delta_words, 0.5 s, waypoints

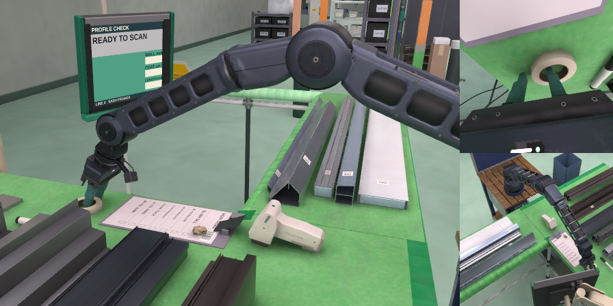R -354 508 995, -40 91 13, -31 -1 -95, 38. Camera 526, 0 36 93, 100 0 0

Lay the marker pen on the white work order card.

R right 4 up 67 near 38 tipaway 0
